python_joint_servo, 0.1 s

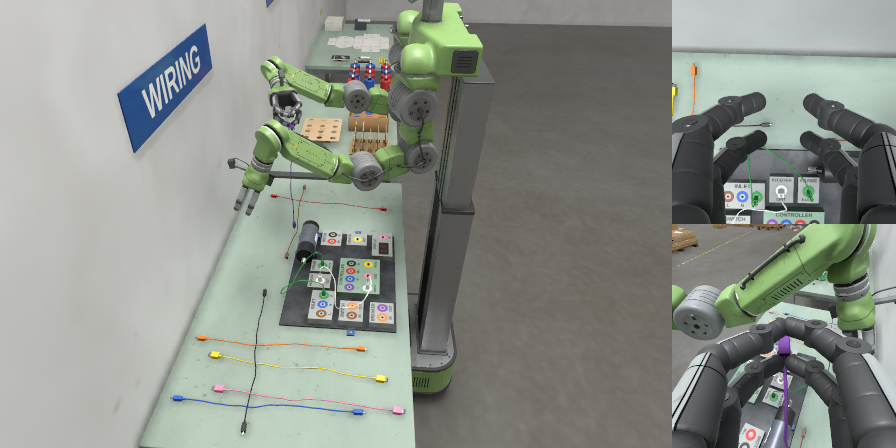R joints -12 4 88 26 129 -135 75, 451 120 1313, -35 89 -31, 93 37 0, 0, tips 18 -3 145, 18 6 146, -18 8 147, -18 -8 146. L joints 20 -11 76 61 53 -128 119, 566 336 1123, 41 0 -91, 0 -100 0, 29, tips 18 23 147, 18 -23 147, -18 -23 147, -18 23 147. Torso joints 826. Base. Camera 193 1501 1925, 7 -80 -59, -100 -8 0
right.servo_j([-0.205, 0.063, 1.531, 0.453, 2.245, -2.363, 1.303])
right.gripper.move(0.000)
right.move_thumb(0.018, -0.003, 0.145)
right.move_index(0.018, 0.006, 0.146)
right.move_middle(-0.018, 0.008, 0.147)
right.move_ring(-0.018, -0.008, 0.146)
left.servo_j([0.343, -0.194, 1.319, 1.062, 0.934, -2.232, 2.079])
left.gripper.move(0.029)
left.move_thumb(0.018, 0.023, 0.147)
left.move_index(0.018, -0.023, 0.147)
left.move_middle(-0.018, -0.023, 0.147)
left.move_ring(-0.018, 0.023, 0.147)
torso.move(0.826)
base.move(0.000, 0.000, 0.000)

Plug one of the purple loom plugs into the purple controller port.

right.servo_j([-0.205, 0.065, 1.530, 0.452, 2.245, -2.363, 1.303])
right.move_thumb(0.018, 0.033, 0.114)
right.move_index(0.018, -0.044, 0.096)
right.move_middle(-0.018, -0.043, 0.097)
right.move_ring(-0.018, 0.043, 0.097)
left.servo_j([0.343, -0.193, 1.317, 1.061, 0.933, -2.231, 2.078])
left.move_index(0.018, -0.022, 0.147)
base.move(-0.003, 0.008, 0.000)
